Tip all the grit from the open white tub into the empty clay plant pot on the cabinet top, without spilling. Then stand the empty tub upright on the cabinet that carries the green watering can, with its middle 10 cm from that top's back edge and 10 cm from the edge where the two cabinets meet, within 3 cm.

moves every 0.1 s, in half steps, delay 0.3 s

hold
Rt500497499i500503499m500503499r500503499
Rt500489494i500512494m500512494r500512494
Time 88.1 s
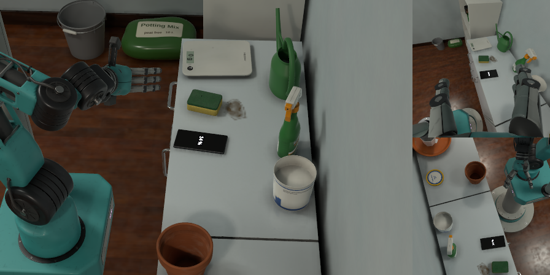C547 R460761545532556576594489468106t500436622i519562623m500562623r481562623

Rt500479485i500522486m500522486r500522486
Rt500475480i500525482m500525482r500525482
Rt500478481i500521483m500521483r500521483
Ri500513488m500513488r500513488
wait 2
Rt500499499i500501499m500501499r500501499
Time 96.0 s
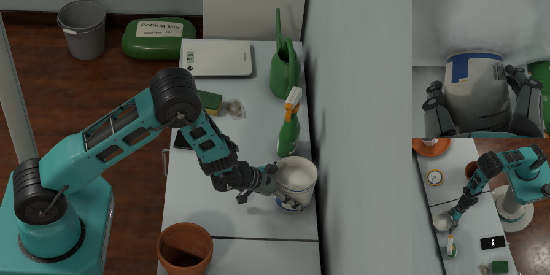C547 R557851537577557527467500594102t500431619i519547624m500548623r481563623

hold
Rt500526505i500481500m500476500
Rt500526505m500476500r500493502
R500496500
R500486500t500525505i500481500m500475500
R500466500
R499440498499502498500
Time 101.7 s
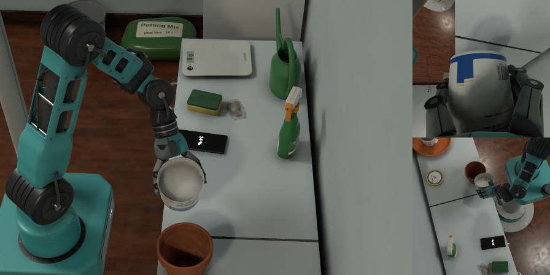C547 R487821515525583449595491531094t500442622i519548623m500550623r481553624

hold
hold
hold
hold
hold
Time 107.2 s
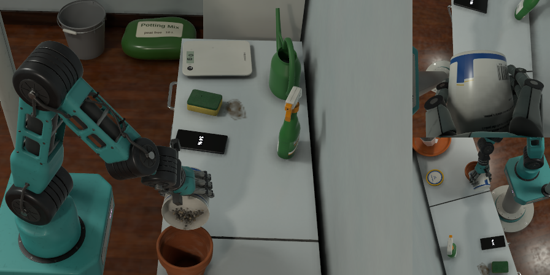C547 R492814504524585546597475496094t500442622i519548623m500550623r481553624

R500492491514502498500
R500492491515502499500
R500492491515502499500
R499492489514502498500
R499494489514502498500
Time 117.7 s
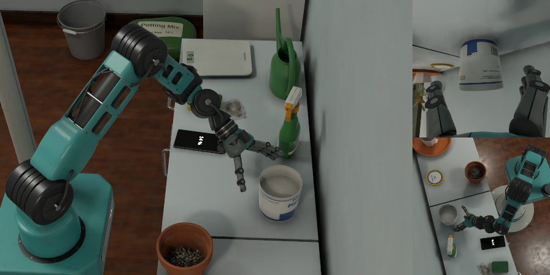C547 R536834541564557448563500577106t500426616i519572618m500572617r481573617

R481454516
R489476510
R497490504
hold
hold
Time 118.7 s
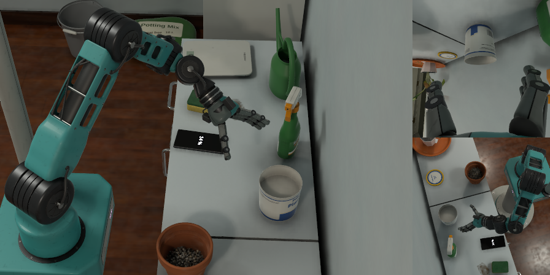C547 R528818547563557448564500577106t500426616i519572618m500572617r481573617

hold
hold
hold
hold
hold
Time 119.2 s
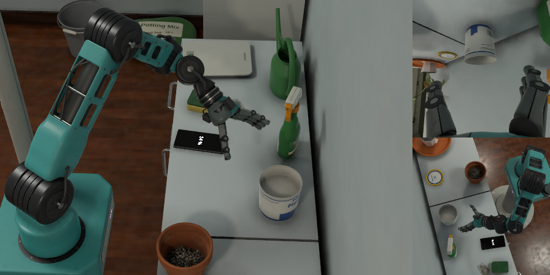C547 R528818547563557448564500577106t500426616i519572618m500572617r481573617

done
